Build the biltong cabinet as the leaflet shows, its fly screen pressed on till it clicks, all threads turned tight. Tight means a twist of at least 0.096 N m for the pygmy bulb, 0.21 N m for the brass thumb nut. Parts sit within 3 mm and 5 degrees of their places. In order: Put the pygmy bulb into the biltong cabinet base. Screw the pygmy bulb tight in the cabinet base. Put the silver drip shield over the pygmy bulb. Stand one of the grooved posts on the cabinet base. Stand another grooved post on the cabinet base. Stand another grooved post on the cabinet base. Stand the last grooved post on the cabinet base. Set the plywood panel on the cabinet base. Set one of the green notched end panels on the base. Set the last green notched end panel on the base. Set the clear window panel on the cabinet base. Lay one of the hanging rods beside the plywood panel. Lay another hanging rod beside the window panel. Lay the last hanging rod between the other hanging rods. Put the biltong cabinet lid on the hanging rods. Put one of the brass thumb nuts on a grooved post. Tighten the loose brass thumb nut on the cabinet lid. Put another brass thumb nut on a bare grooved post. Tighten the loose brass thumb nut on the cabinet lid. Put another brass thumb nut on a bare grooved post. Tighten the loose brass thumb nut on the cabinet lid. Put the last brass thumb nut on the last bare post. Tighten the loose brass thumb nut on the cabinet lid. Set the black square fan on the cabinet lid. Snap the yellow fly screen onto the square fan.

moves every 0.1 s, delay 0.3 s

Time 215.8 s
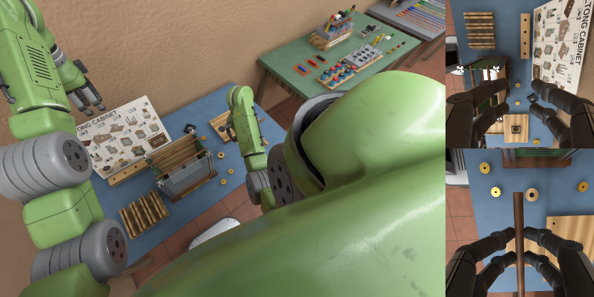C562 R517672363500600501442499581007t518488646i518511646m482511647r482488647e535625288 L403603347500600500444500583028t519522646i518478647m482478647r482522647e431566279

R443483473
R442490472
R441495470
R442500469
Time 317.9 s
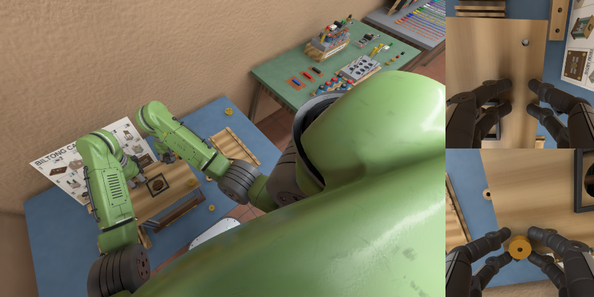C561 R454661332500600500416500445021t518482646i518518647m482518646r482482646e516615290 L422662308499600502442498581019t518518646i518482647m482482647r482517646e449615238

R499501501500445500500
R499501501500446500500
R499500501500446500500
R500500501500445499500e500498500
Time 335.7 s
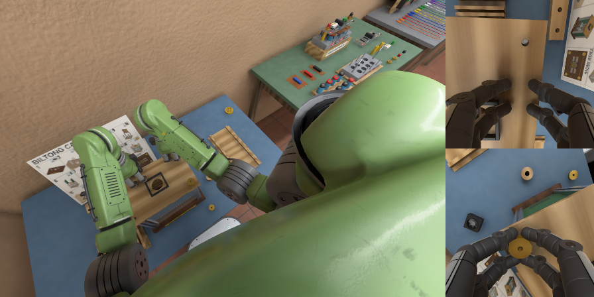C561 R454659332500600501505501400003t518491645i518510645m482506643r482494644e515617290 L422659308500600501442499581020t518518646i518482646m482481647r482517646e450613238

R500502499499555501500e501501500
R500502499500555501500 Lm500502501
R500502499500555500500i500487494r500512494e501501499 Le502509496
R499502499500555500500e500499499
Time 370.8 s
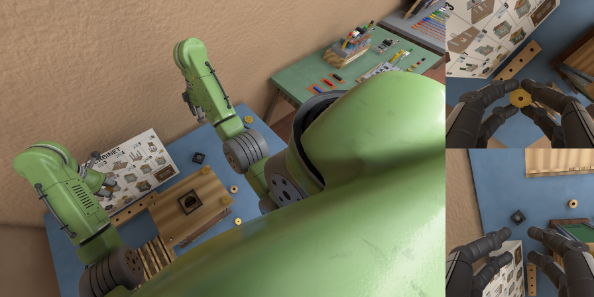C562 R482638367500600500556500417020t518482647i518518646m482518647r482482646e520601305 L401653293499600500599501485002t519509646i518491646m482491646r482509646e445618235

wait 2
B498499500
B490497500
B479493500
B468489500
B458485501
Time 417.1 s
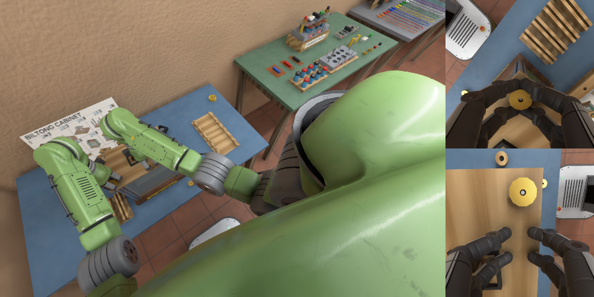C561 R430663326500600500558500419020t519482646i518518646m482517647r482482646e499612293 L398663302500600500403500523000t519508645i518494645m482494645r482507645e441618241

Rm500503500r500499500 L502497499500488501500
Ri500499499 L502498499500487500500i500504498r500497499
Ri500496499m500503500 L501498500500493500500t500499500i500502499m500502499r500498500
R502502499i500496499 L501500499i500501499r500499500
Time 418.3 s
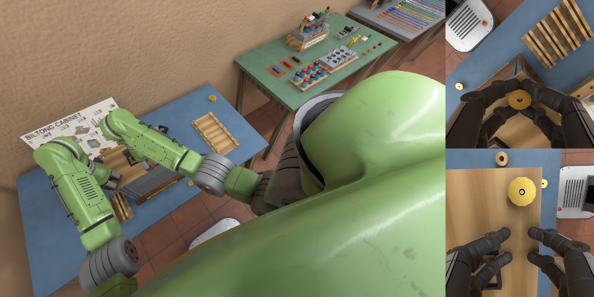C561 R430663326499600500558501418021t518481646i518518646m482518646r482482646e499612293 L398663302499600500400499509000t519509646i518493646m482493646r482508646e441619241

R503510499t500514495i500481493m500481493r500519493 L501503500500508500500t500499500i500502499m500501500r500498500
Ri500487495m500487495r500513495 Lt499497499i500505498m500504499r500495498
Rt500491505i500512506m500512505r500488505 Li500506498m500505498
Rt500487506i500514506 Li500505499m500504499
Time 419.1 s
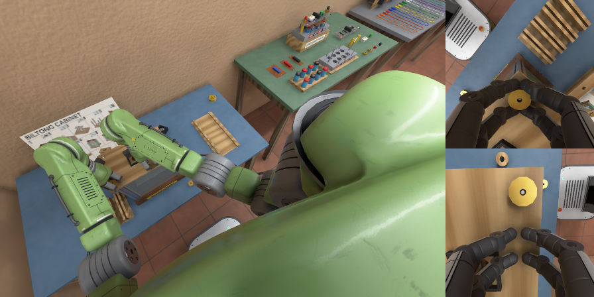C561 R430663326500600501558501418006t518488644i518511644m482511644r482489644e499613293 L398663302499600501403499523000t519508646i518492646m482493645r482508646e442618241

Rt500486504i500509503m500509503r500492503 L500497500500489500500t500508501i500490501m500489502r500510501
Rt500485504i500508503 L501498500500469500500m500493501r500505500
Ri500508502m500508502r500493502 L500499500500454500500t500501500i500498500m500498500r500501500
Rm500507502r500493502 L500500501500449499500
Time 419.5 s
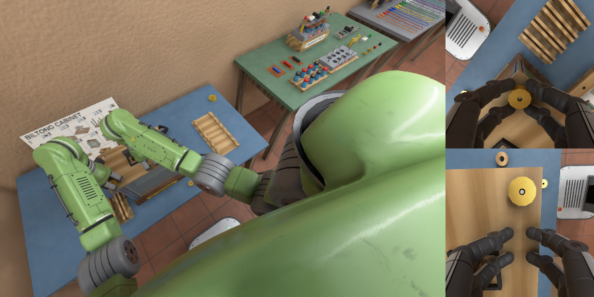C561 R430663326499600501558501418016t518485646i518516646m482516646r482484646e499612293 L398662302499600500402499522015t519516647i518485646m482485646r482515646e442618241

Ri500507502 L500500501500449499500i500501500
Rm500506502 L500500501500449500500
L500501500500449500500e500505501
L500500500500449500500
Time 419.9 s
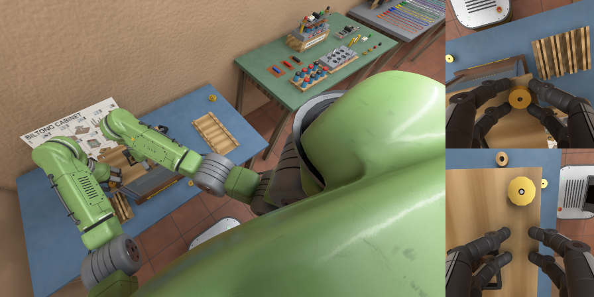C561 R430663326499600501558501418022t518481647i518519646m482519646r482481647e499612293 L398662302500600500409500458021t519518647i518481647m482481647r482518647e441621242

Ri500505502m500505502 L500500500500449500500e500500500
Rt500490502e501508500 L501500501501448500500e501497499
Ri500504502r500496501 L501500501501448500500
Rt500492502m500504502r500496501 L500500500500448500500e500501499
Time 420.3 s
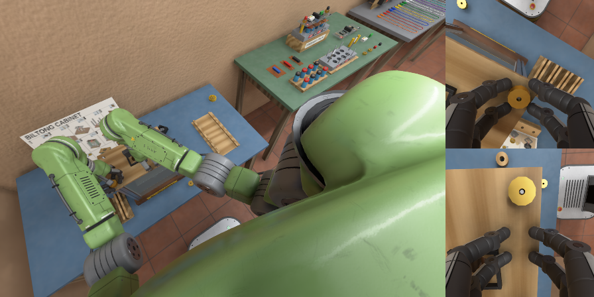C561 R430663326499600501558501418023t518481647i518519646m482519646r482481647e499612293 L398662302500600500463500407020t519518647i518482647m482481647r482518647e440623242

L500500501500460500500t500494500i500505500m500505500r500495500
Rt500494502 L500501500500480500500
Rt500495502i500504502r500498502 L500502500t500494500i500505500m500505500r500495500
Rt500496502m500504502 L500503501t500496500i500505500m500506500r500495500
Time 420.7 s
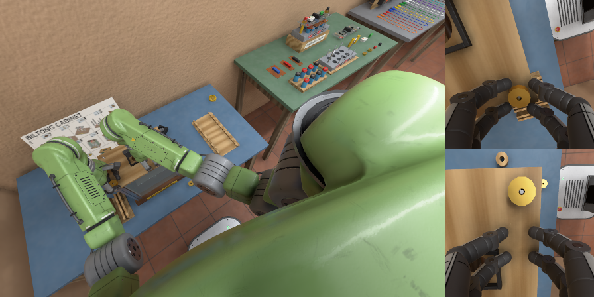C561 R430664326500600500558501418025t518478647i518519647m482519647r482480647e499614293 L398663302500600500536500407020t519518647i518482647m482482647r482518647e441624242

Ri500503502 L500503501t500496498i500505498m500506498r500495498
Rt500497501m500503502r500498501 L500503500t500492496i500511495m500511495r500489495
Rt500497501r500498501 L500504500500511500500t500487494i500518492m500518491r500483492
Rt500498501r500499501 L500503500500531500500t500487494i500518491m500519491r500483492
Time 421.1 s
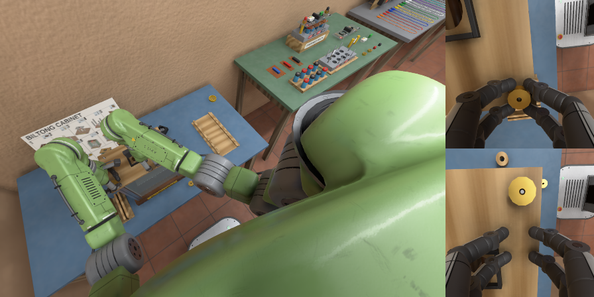C561 R430664326499600500558501418025t518479648i518519647m482519647r482481647e499614294 L398664302499600500545501410007t519511647i518488647m482488647r482512647e441625242

Ri500502501 L501502500499546500500t499490496i500516493m500515493
Rt500499500m500502501r500499500 L501501500499552500500
Rt500499500r500499500 L501501500499553500500
Rt501500500i500501501 L500501500500552500500t499496498i500510496m500510496r500489496
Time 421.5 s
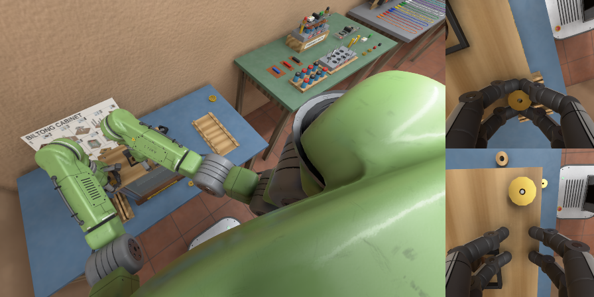C561 R430664326499600500558501418024t518479648i518519647m482519647r482481647e499614293 L398664302500600501517501402000t519504644i518494644m482494644r482507644e441624242

Rt500501500m500501501 L500501500500551500500t499497499i500508497m500508497r500491497
Rr500501500 L500501500499552500500t499498499m500507497r500492497
Rt500502500i500500501 L500502500499552500500t499501500i500504499m500503499r500496499
L500502500500552500500t499501501i500502500m500501500r500497500
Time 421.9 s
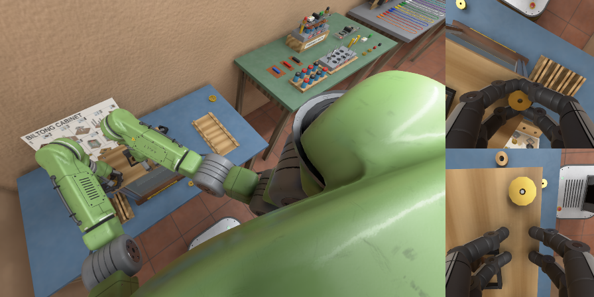C561 R430664326499600500558500418024t519479647i518519647m482519647r482481647e499614294 L398664302500600501445500417000t519504644i518494644m482494644r482507645e441621241

Rt500503500 L500502500500552500500i500502500m500500501r500498500
Rt500503499 L500502499499552500500t499502501m500499500
Rt500504499i500499500m500500501 L500503500499541500500i500503499m500498500r500497499e502491498
Rm500500501 L500503500500521500500t499504501i500502499m500496501r500497499
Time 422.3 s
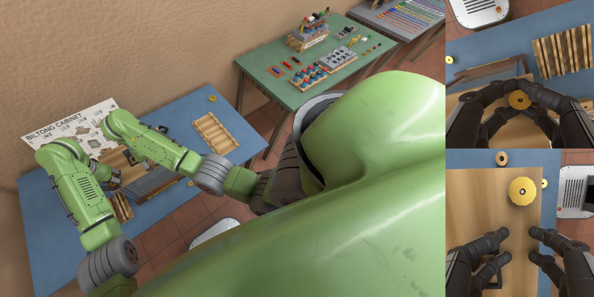C561 R430664326499600500558500418024t519479647i518519647m482519647r482481647e498614294 L398664302500600501403500477000t519504644i518491646m482495645r482509646e441618241

Rm500500501
Rt500499500m500501500 Lt498504502i500503500m500494502r500498500
Rm500501500r500502499
Rm500501500 L499503499500493500500i500502500
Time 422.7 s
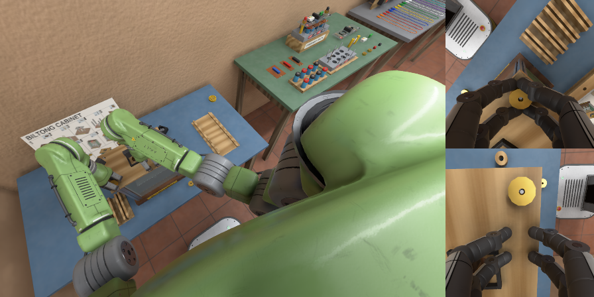C561 R430664326499600500558500418020t519483647i518519647m482518647r482481647e498614294 L398664302500600500403500523000t521503644i518489646m482497644r482511646e442615240

R503509500i500499501m500500501 L499503499500480500500t498505502
R503507500m500500501r500502500 L499502499500478500500t499505502i500501500m500493502r500499500
R502505501i500499501r500501501 L500500499499487500500t499508501i500497500m500491502r500504500
R502503501r500500501 L500499499t499512501i500492501m500488502r500509501
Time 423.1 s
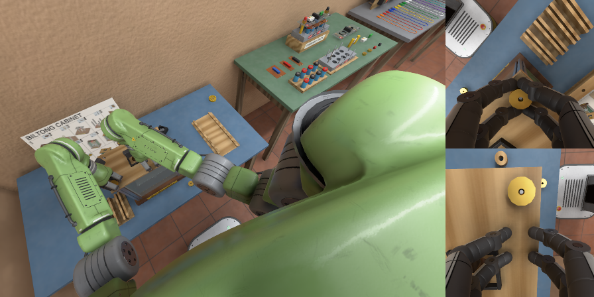C561 R430664326500600500558500418020t519483646i518519646m482518646r482482646e499614294 L398664302500600501401500516000t520504645i518490646m482496644r482510646e442615240

R503500501 L501498500t499512501i500492501m500488502r500509501
R503498500r500498500 L501498499t499508501i500493501m500488502r500507501
R502496500 L501497499i500496500r500505500
R501495499 Lt499501500i500499500m500498500r500502500
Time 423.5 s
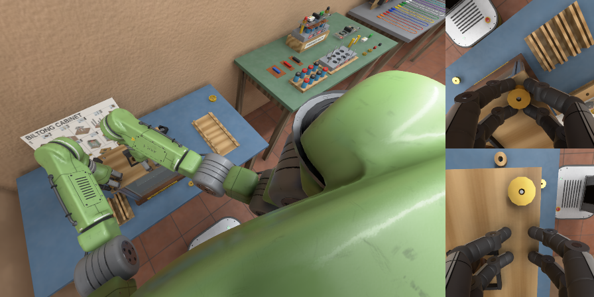C562 R431664326500600499558499418021t519482647i518518647m482518647r482483647e499613293 L398664302500600500400500499013t519514646i518485646m482488646r482514646e442616240

hold
Rm500499499 Lm500501500
hold
hold
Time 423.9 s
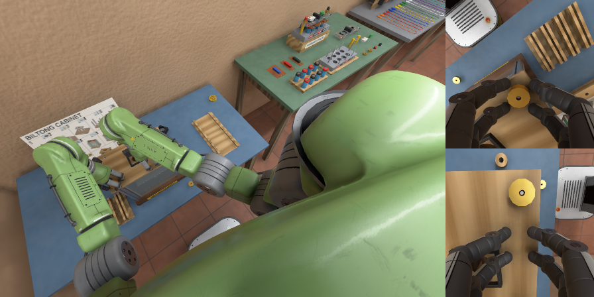C562 R431662325500600500558499418020t519482647i518518647m482519647r482482646e500613293 L398663301500600500400500499023t518519647i518481647m482480647r482519647e443615240

Ri500501499
R502498500 L502498499
R502492499 L502492499
R501487499t500497500i500503500m500503500r500497500 L501485499
R500486499500496500500t500496500i500504500m500505500r500496500 L499477497
R500488499500492500500m500504500r500497500 L497473493t500503500i500497500m500497500r500503500
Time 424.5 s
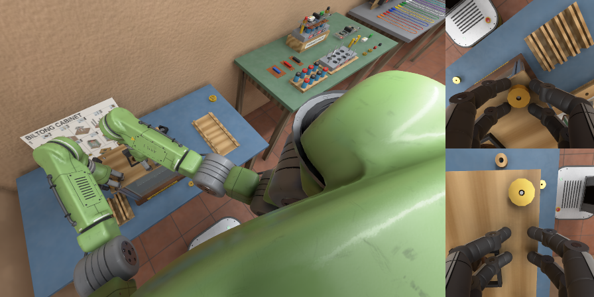C562 R431662325500600500558499418020t519482647i518518646m482517646r482482646e500613293 L398663301500600500400500499022t518519647i518481647m482481647r482519647e443615239

R499489499500485500500 L492478485
R497490498500479500500 L485488476r500502500
R493490496500473500500 L478498465m500499500
R490490495500468501500 L473505458
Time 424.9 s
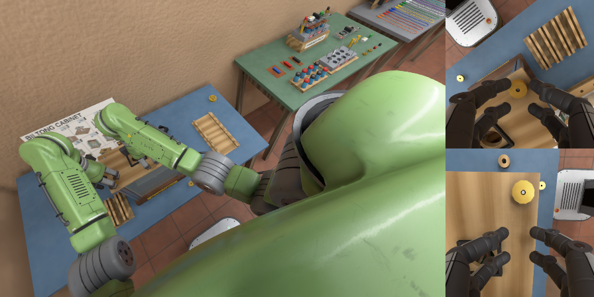C562 R431657325500600500562500422027t519478647i518521646m482521646r482479647e499610293 L398654300500600500400500499023t518520647i518481647m482480647r482520647e442611240

R487493493500465501500 L473506458
R485496493500463500500 L475504461
R484498493500460500500 L480501468
R483499493500457500500 L484500475
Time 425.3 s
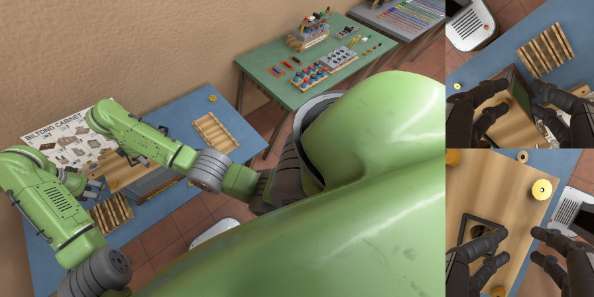C562 R428653324500600500587500451028t519478647i518522646m482522646r482478647e497606293 L389652287500600500400500499028t518522647i518478647m482478647r482522647e442609234

R482499493500456501500 L490499483
R482499492500456501500 L495499489
R483499492500456501500
R483498492500457501500
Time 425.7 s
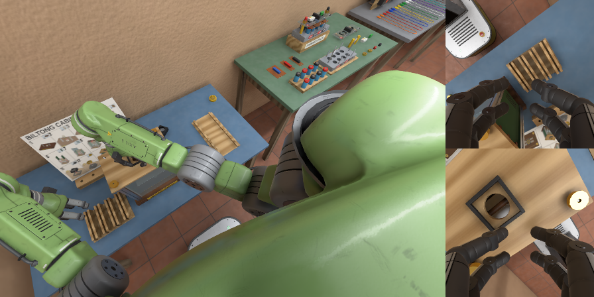C562 R421652321501600500600499507028t519478647i518522646m482522646r482478647e491601293 L379653273500600500400500499028t518522647i518478647m482478647r482522647e441609230

R482498491500457501500
R482497492500457501500
R483496492499457500500e484492500 Le499499501
R485495493500459500500
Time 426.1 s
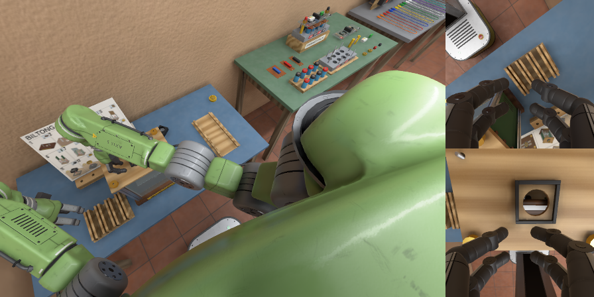C562 R412652318500600500575500566028t519478647i518522646m482522646r482478647e485595293 L378653270500600500400500499028t518522647i518478647m482478647r482522647e441609229

R487496494500466501500
R490496495500473501500e490496500 Le499505500
R494497496500481501500
R497498498500488501500
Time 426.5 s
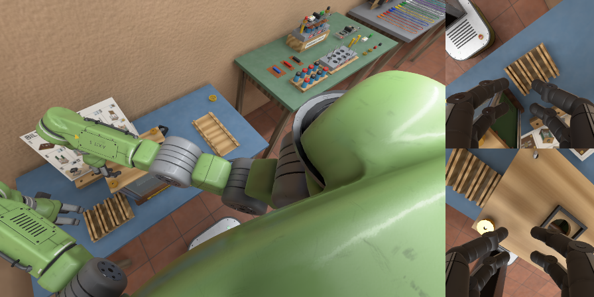C562 R405650315501600500523500597028t519478647i518522646m482522646r482478647e478590292 L378653270500600500400500499028t518522647i518478647m482478647r482522647e441608229

R500499499
R501499500500499500500
hold
R502499500
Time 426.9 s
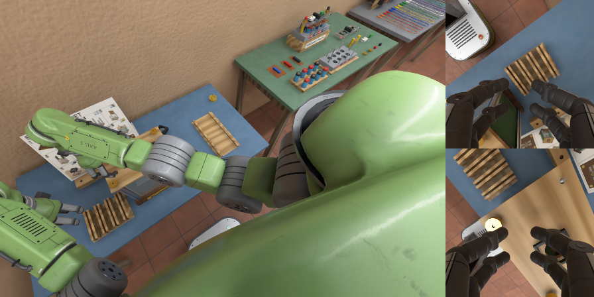C562 R401649313500600500492500600028t519478647i518522646m482522646r482478647e475589292 L378653270500600500400500499028t518522647i518478647m482478647r482522647e441609229

B499501500
B492505500
B483512500
R502498496 B477516500
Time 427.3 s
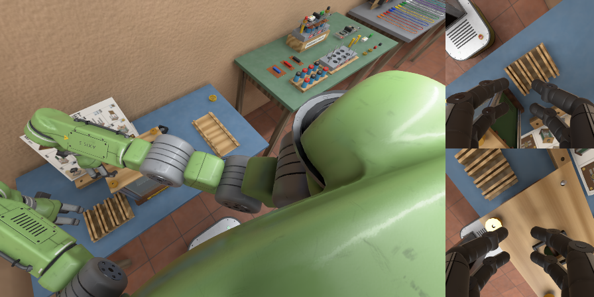C562 R401649313500600500491500600028t519478647i518522646m482522646r482478647e475588292 L378653270500600500400500499028t518522647i518478647m482478647r482522647e441609229

B481514500
hold
hold
hold
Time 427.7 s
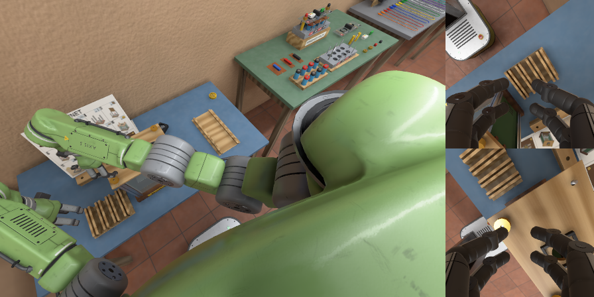C562 R401649312500600499491501600028t519478647i518522646m482522646r482478647e475588289 L378653269500600499400500499028t518522647i518478647m482478647r482522647e441609226

hold
hold
hold
hold
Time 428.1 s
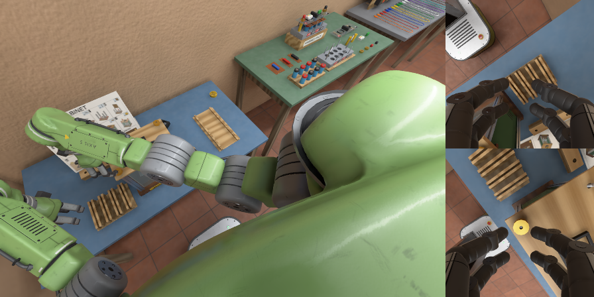C561 R401649315500600501491499600028t519478647i518522646m482522646r482478647e476589295 L378653272500600500400500499028t518522647i518478647m482478647r482522647e441609232

hold
hold
hold
R500507502
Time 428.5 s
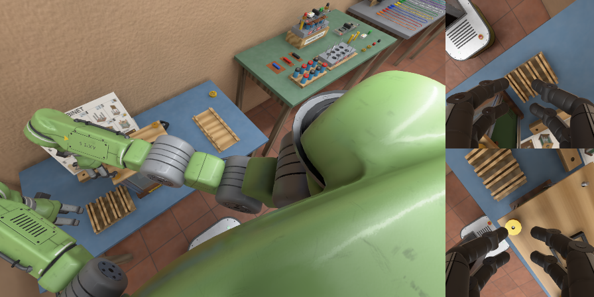C562 R401649312500600500491500600028t519478647i518522646m482522646r482478647e475588291 L378653269500600500400500499028t518522647i518478647m482478647r482522647e441609228

R499513498500499500500
R498517495 L502499498
R499518494500499501500
R500518496
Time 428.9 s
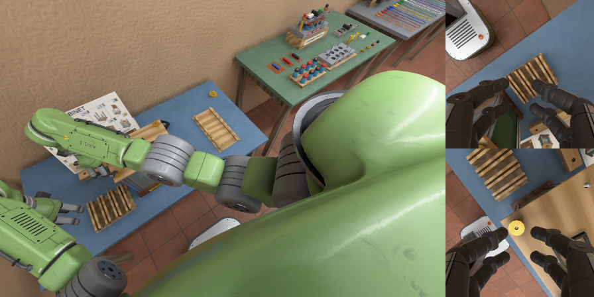C562 R400650313500600500491500600028t519478647i518522646m482522646r482478647e475589292 L378653270500600500400500499028t518522647i518478647m482478647r482522647e441609230

R501517498t500503500i500498500m500498500r500503500
R502513500t500505500i500496500m500496500r500505500
R502509501t500505500i500496500m500496500
R502505501t500505500i500496500m500496500r500505500
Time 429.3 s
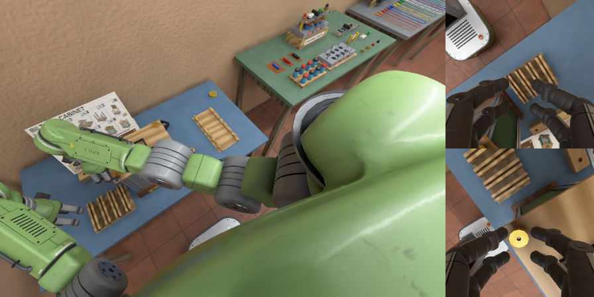C562 R399658311500600500490500599028t519478647i518522646m482522646r482478647e474592291 L378653270500600500400500499028t518522647i518478647m482478647r482522647e441609229

R502503500500500500500t500505500i500496500m500496500r500505500
R502501499t500505500i500496500m500496500r500505500
R502500499t500505500i500496500m500496500r500505500
R502501499i500496500m500496500r500504500
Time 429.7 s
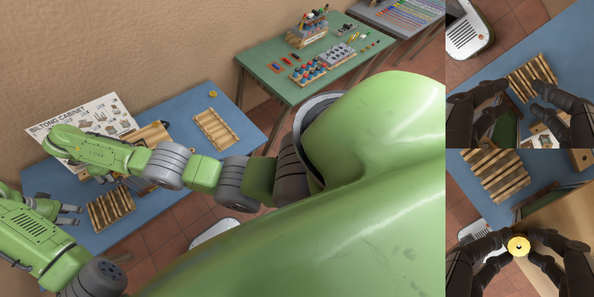C562 R399663311500600500490500599019t519484647i518518646m482518646r482483647e474594291 L378653270500600500400500499028t518522647i518478647m482478647r482522647e441609229

R502502500i500496500m500496500
Rt500502499i500498499m500498499r500503499
Rt500505498i500493497m500494497r500507497
Rt500508496i500489495m500490495r500512494
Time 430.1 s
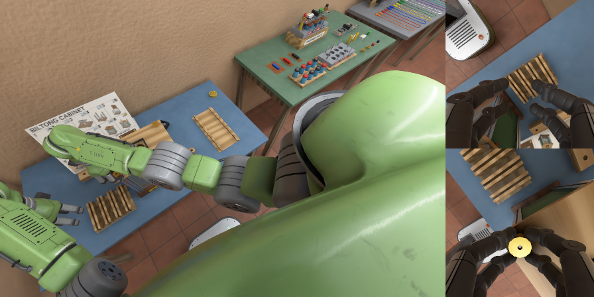C561 R399663311500600500490500599009t519489647i518514646m482513646r482489647e474594292 L378653270500600500400500499028t518522647i518478647m482478647r482522647e441609229

Rt500508496i500488495m500490496
Rt500510496i500485494m500489495r500511495 L501499500
Rt500517491i500475487m500479488r500520489
R502501500500502500500t500524486i500467479m500470481r500529482
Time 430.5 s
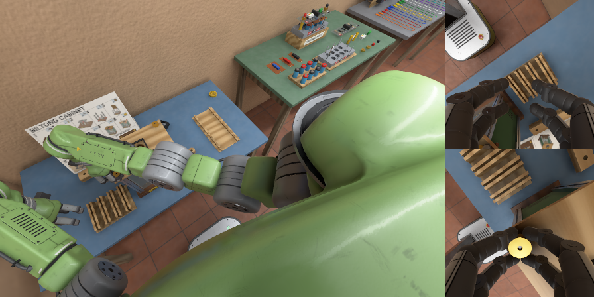C562 R399663311500600500490500599005t519491645i518512645m482508644r482494644e474595292 L378653270500600500400500499028t518522647i518478647m482478647r482522647e441609229

R502501500500515500500t499521488i500472483m500472483r500526484
R502500501500528500500t499519490i500477486m500473484r500524486
R502500500500535500500t499518491m500475486r500523486
R502500500500534500500t499517491i500480488m500476487r500521487
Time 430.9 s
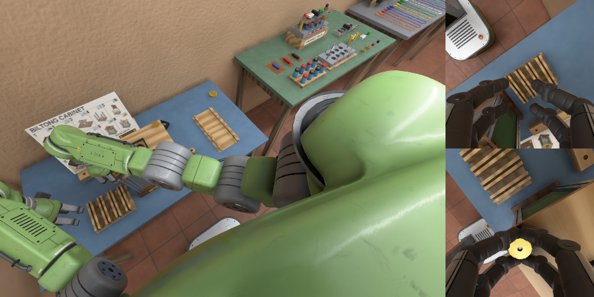C562 R399664311500600500493500600000t519494644i518506643m482507644r482496643e474595292 L378653270500600500400500499028t518522647i518478647m482478647r482522647e441609229

R502500500501522500500t499515492i500482490m500478488r500519489
Rt499514493i500485492m500479490r500516491
R502500499500503499500t499512494i500487493m500482491r500513493
Rt499511495i500488494m500484493r500512494
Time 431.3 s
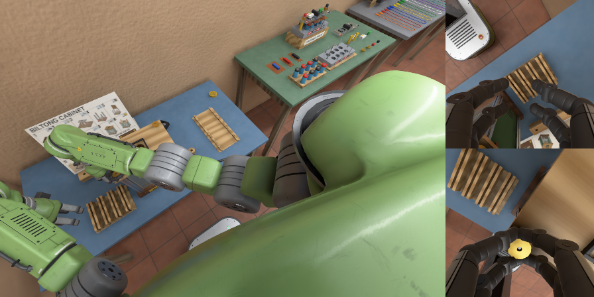C562 R399663312499600500537501593000t519494645i518504643m482509644r482498643e474597292 L378653270500600500400500499028t518522647i518478647m482478647r482522647e441609229

Rt499510496i500490495m500486494r500510495
R502501499500503500500t499509497i500491496m500487495r500509496
R501501499500514500500t499508497i500492496m500489495r500507496
R501501499500526500500t499506497i500494497m500490496r500505497
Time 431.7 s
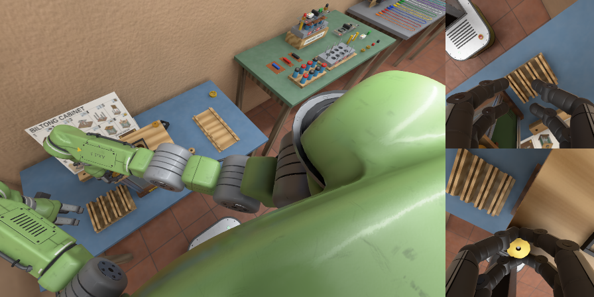C562 R399663312500600500540500592000t519494645i518505644m482508645r482498644e474597291 L378653270500600500400500499028t518522647i518478647m482478647r482522647e441609229

R501501500500532500500t499504498i500496499m500492497r500502499
R502501500500532499500t499501500i500503502m500496500r500495502
R501501500500521499500t500504499i500502501m500494498r500496501
Rt500509497i500500499m500488496r500500499
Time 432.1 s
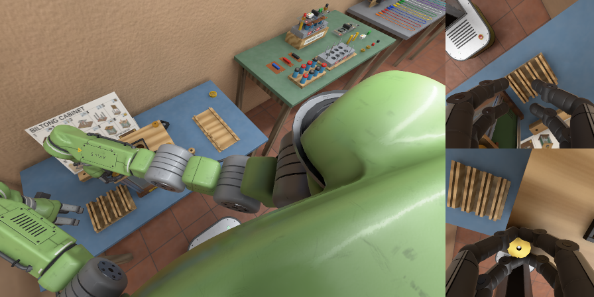C562 R399663312499600500561500579000t519492646i518504643m482511645r482500643e474598291 L377653270500600500400500499028t518522647i518478647m482478647r482522647e441609229

Rm500488496r500499499
Ri500501500m500488497r500498500
R502502500500500499500t500508498m500489497
R502502500500489500500r500497500
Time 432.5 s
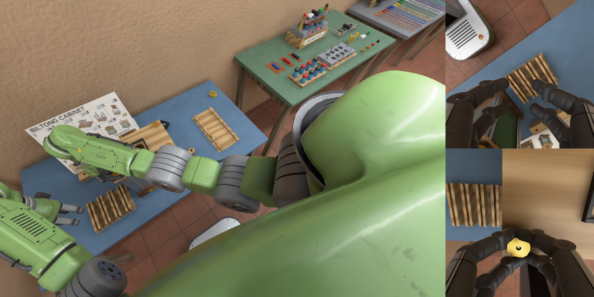C562 R399663312499600500577500564000t518490646i518501643m482513646r482502643e473599292 L377653270500600500400500499028t518522647i518478647m482478647r482522647e440609229

R501502500500478500500i500502500m500490497
R501501500500483499500t500503499i500505501m500494498r500493501
R501499500500493499500t499494500i500510502m500502500r500487503
Rt499489501i500514503m500507501r500482504
R501498500t499489501i500515503m500508501r500481504
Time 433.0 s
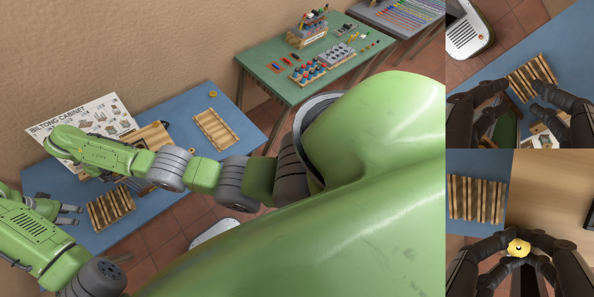C562 R399663312499600500566500575000t519492646i518504644m482511646r482500643e474598292 L377653270500600500400500499028t518522647i518478647m482478647r482522647e441609230

R500497499t499490501i500513502r500479504
R499497498t499492501m500505501r500481503
Rt500498500i500502500m500502500r500494500
Rt500502500i500498500r500501500
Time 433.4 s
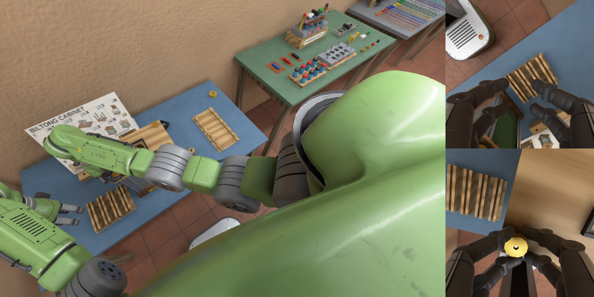C562 R399663312500600500561500579014t519485646i518515646m482515646r482492644e474598291 L377653270500600500400500499028t518522647i518478647m482478647r482522647e440609229

Rr500505500
Rm500499500r500504500
hold
hold
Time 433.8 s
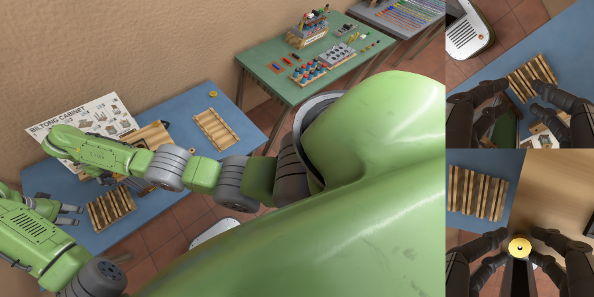C562 R399663311500600500561500579026t519479647i518521647m482520647r482477647e474597291 L378653270500600500400500499028t518522647i518478647m482478647r482522647e441609229

R501498500
R501497499
R501497499
hold
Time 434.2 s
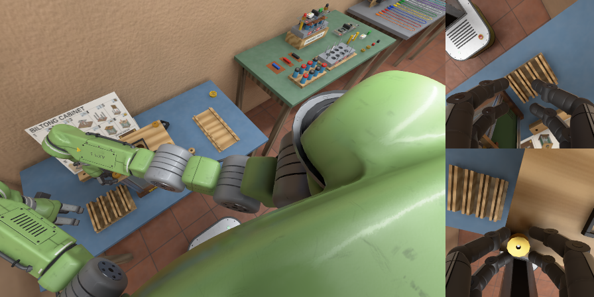C562 R399662311500600500561500579022t519481646i518519647m482519647r482481647e474597291 L378653270500600500400500499028t518522647i518478647m482478647r482522647e441609229

hold
hold
R502491500
R502484500
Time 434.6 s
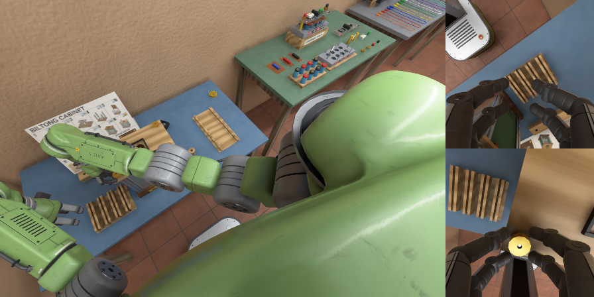C562 R399662311500600500561500579022t519481646i518519647m482519647r482481647e474597291 L378653270500600500400500499028t518522647i518478647m482478647r482522647e441609229

R502481500500501500500
R502483500500503500500t500497500i500502500m500503500r500498500
R502486500500510500500t500492500i500508500m500509500r500492500
R502489501500518500500t500487500i500513500m500514500r500487500
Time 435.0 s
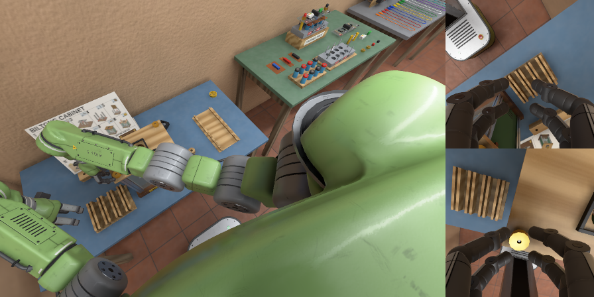C562 R399658311500600500561500579022t519481646i518519647m482519647r482481647e474596291 L378653270500600500400500499028t518522647i518478647m482478647r482522647e441609229

R501489503500526500500t500484500i500517500m500517500r500483500
R501488504500531500500t500483500i500518500m500518500r500482500
R501488505500535500500
R502488506500538500500
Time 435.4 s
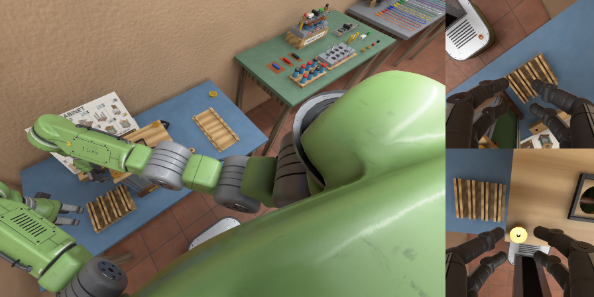C562 R399652312500600500575500566042t519471647i518528647m482529647r482472647e474594291 L378653270500600500400500499028t518522647i518478647m482478647r482522647e441609229

R502488508500541500500
R501489510500542500500 L503500501
R501490512500542500500 L507504505500499500500
R501490513500543500500 L513509511500497500500
